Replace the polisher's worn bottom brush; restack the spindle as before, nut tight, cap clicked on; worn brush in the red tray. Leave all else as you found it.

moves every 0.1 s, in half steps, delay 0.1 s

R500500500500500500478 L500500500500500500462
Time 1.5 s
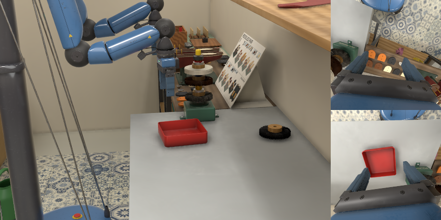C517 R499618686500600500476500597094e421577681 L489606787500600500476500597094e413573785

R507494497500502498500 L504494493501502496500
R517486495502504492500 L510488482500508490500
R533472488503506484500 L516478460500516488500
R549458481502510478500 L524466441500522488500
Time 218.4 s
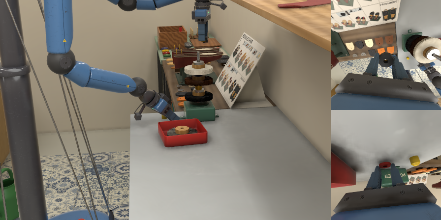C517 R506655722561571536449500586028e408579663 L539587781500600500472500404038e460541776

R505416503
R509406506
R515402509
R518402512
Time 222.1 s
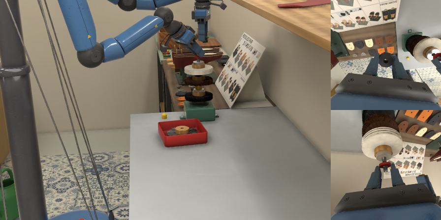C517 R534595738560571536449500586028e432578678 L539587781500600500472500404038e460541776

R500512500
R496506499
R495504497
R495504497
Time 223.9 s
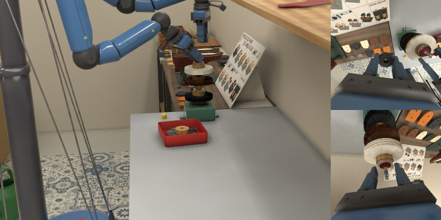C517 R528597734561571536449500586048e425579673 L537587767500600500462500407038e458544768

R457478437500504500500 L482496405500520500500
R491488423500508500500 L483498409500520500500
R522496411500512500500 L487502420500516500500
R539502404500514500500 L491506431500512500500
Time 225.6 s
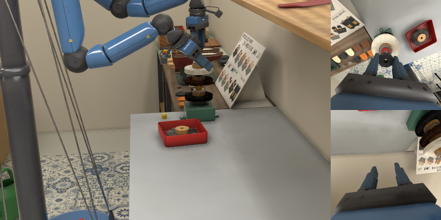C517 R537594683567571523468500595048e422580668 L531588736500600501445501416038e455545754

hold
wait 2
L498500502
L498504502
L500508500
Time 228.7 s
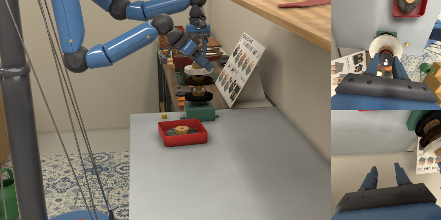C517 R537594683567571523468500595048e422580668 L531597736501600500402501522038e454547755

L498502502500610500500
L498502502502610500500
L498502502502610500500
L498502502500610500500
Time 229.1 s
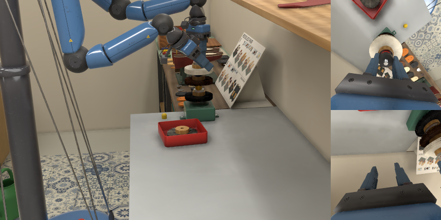C517 R537594683567571523468500595048e422580668 L531597736500600500451500587038e454547755

L498502502500610500500
L498502502502610500500
L498502502502610500500
L498500502500608500500
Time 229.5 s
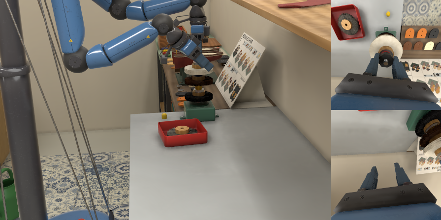C517 R537594683567571523468500595048e422580668 L531597736500600500532500595038e454547755

L498500502500608500500
L498500502500610500500
L498500502500610500500
L498500502500608500500
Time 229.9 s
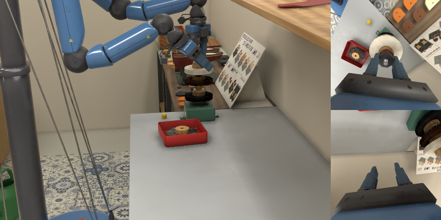C517 R537594683567571523468500595048e422580668 L531597736500600500592500540038e454547755

L498500502500608500500
L498500502500610500500
L498500502500610500500
L498500502500608500500
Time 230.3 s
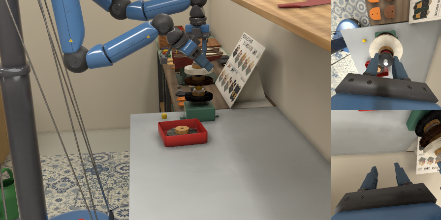C517 R537594683567571523468500595048e422580668 L531597736500600500591500459038e454547755

L498500502500608500500
L498500502500606500500
L498500502500590500500
L498500502500568500512
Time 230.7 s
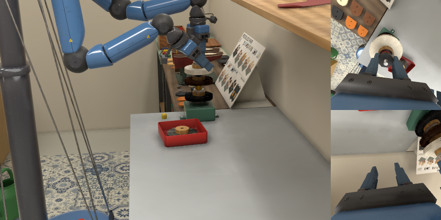C517 R537594683567571523468500595048e422580668 L531597736500600500536500407038e454547755

L500500502500538500500
hold
hold
hold
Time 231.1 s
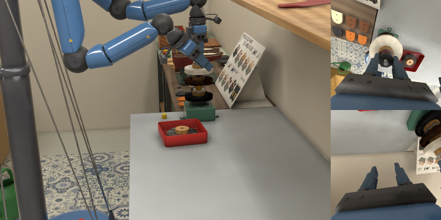C517 R537594683567571523468500595048e422580668 L531597736500600500520500402038e454547755

hold
hold
hold
hold
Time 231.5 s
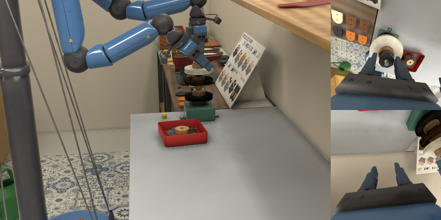C517 R537594683567571523468500595048e422580668 L531597737500600500521500402050e454547755

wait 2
L498498500500474500500
L498498500500444500500
L500500500500418500500
L500500500500400500500
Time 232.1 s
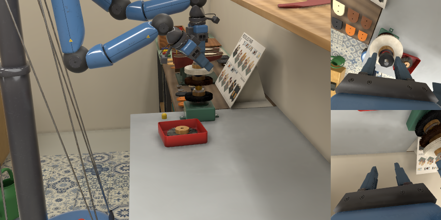C517 R537594683567571523468500595048e422580668 L531597736500600500548500412050e454547755

L500500500500394500500
L500500500500392500500
L500498500500390500500
L500498500500390500500
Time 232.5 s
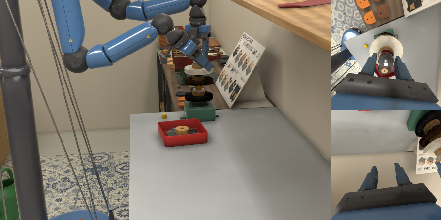C517 R537594683567571523468500595048e422580668 L531597736500600500597500475050e454547755

L498500500500392500500
L498500500500392500500
L500500500500392500500
L500498500500392500500
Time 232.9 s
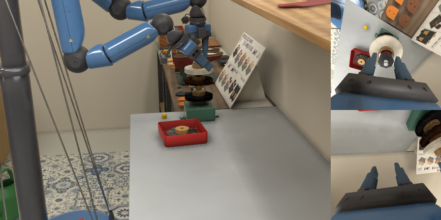C517 R537594683567571523468500595048e422580668 L531597736500600500583500555050e454547755

L500498500500392500500
L500500500500392500500
L500500500500390500500
L500500500500390500500
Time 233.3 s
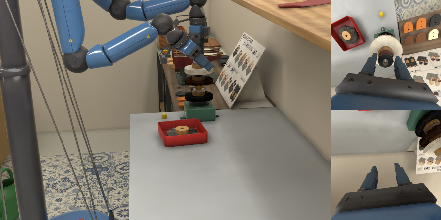C517 R537594683567571523468500595048e422580668 L531597736500600500515500599050e454547755

L498500500500392500500
L498498500500392500500
L500498500500392500500
L500500500500392500500
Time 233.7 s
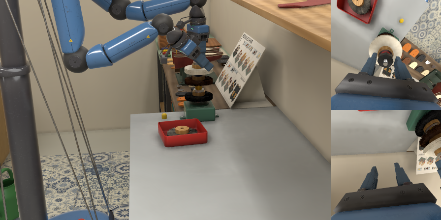C517 R537594683567571523468500595048e422580668 L531597736500600500437500577050e454547755

L500500500500392500500
L500500500500390500500
L500498500500390500500
L498500500500392500500
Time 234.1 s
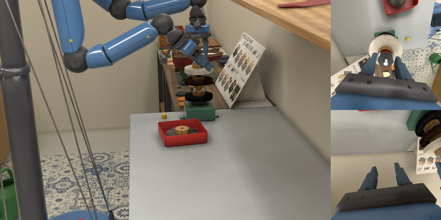C517 R537594683567571523468500595048e422580668 L531597736500600500400500505050e454547755

L498500500500392500500
L500500500500396500500
L500498500500412498500
L500498502500432498500
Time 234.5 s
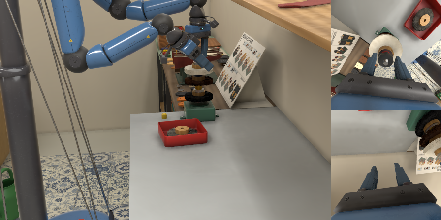C517 R537594683567571523468500595048e422580668 L531597736500600500427500432050e454547755

L500500500500462500500
L500500500
hold
L498500500500500500460
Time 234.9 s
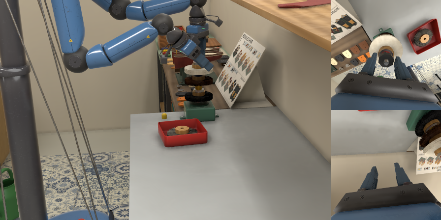C517 R537594683567571523468500595048e422580668 L531597737500600500445500416050e454547755

L498500500500500500460
L500498500500502500460
hold
L500500500500500500460
L500500500500500500490
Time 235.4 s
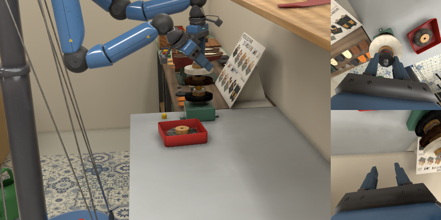C517 R537594683567571523468500595048e422580668 L531597736500600500445500417038e454547755

L500500502500500500490
L500500502500500500490
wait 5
L500500500500526500500
L500500500500556500500
L500500500500582500500
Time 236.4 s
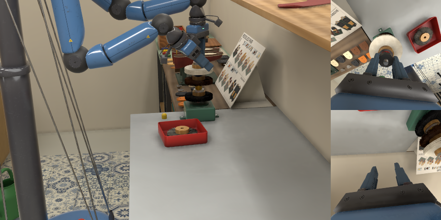C517 R537594683567571523468500595048e422580668 L531597736500600500434500425038e454547755

L500500500500600500500
L500500500500606500500
L500500500500608500500
L498500500500610500500
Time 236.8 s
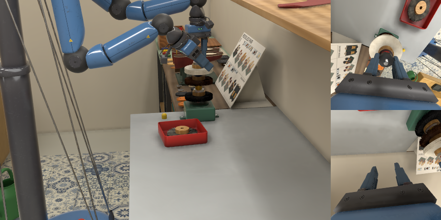C517 R537594683567571523468500595048e422580668 L531597736500600500400500491038e454547755

L498500500500610500500
L498500500500608500500
L498500500500608500500
L498500502500610500500
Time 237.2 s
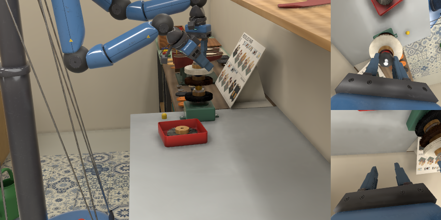C517 R537594683567571523468500595048e422580668 L531597736500600500426500568038e454547755

L498500502500610500500
L498500502500608500500
L498500502500608500500
L498500502500608500500
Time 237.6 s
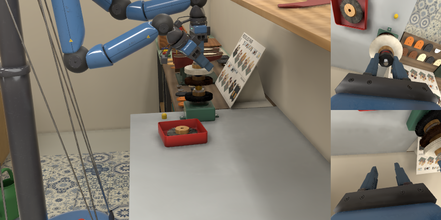C517 R537594683567571523468500595048e422580668 L531597736500600500501500600038e454547755

L498500502500610500500
L498500502500610500500
L498500502500608500500
L498500502500608500500
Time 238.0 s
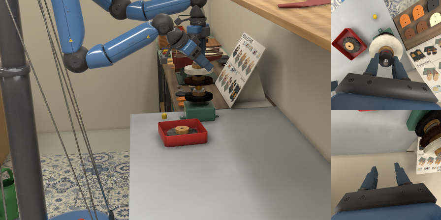C517 R537594683567571523468500595048e422580668 L531597736500600500575500566038e454547755

L497500504500608500500
L497500504500610500500
L497500504500610500500
L497500504500608500500
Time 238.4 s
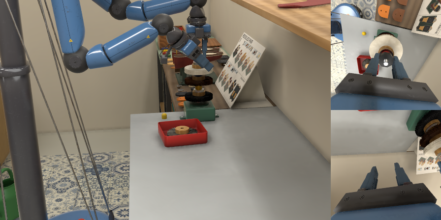C517 R537594683567571523468500595048e422580668 L531597736500600500599500488038e454547755

L499500504500608500500
L499500504500608500500
L499500504500606500500
L500500502500590500500
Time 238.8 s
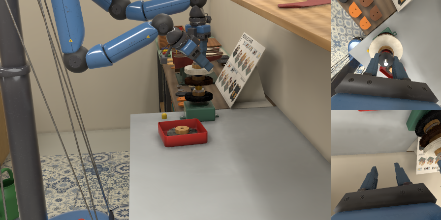C517 R537594683567571523468500595048e422580668 L531597736500600500558500419038e454547755

L500500502500566500512
L500500502500536500500
L500500502500512500500
hold
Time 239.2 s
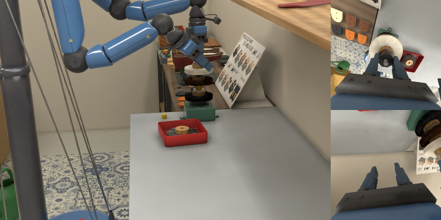C517 R537594683567571523468500595048e422580668 L531597736500600500521500402050e454547755

hold
hold
hold
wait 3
L500498500500474500500
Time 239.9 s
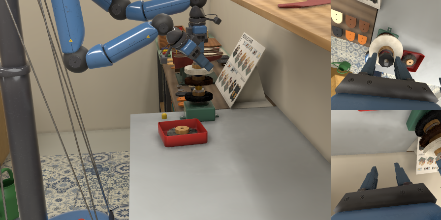C517 R537594683567571523468500595048e422580668 L531597736500600500521500402050e454547755

L500498498500444500500
L498500498500418500500
L498500500500400500500
L500500500500394500500
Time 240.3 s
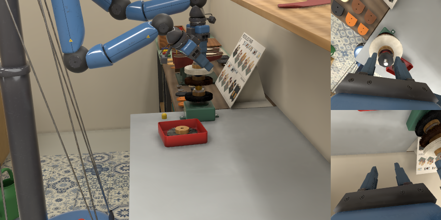C517 R537594683567571523468500595048e422580668 L531597736500600500571500430050e454547755

L500500500500392500500
L500498500500392500500
L500498500500392500500
L500500500500390500500
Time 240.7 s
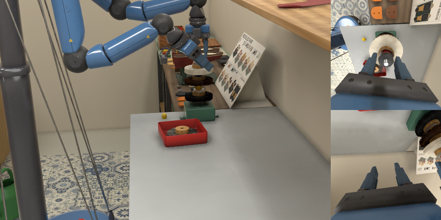C517 R537594683567571523468500595048e422580668 L531597736500600500600500506050e454547755

L498500500500390500500
L498500502500392500500
L500500500500392500500
L500498500500392500500
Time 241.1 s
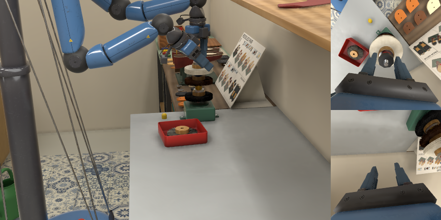C517 R537594683567571523468500595048e422580668 L531598736500600500562500578050e454547755

L500498500500392500500
L500500500500392500500
L500500500500390500500
L500498500500392500500
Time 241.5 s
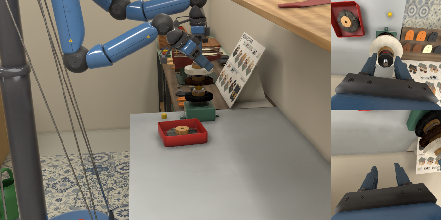C517 R537594683567571523468500595048e422580668 L531597736500600500484500599050e454547755

L500498500500392500500
L498500500500390500500
L498500500500392500500
L500500500500392500500
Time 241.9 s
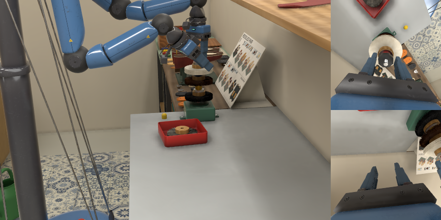C517 R537594683567571523468500595048e422580668 L531597736500600500416500554050e454547755

L500500500500392498500
L500500502500390498500
L498500500500390500500
L500498500500392500500
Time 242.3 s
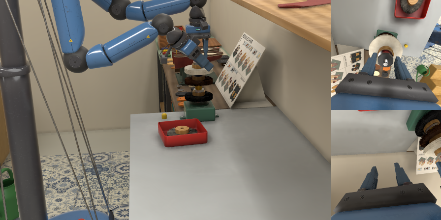C517 R537594683567571523468500595048e422580668 L531598736500600500404500474050e454547755

L500498500500396500500
L500500500500412500500
L500500500500432500500
L500500500500462500500
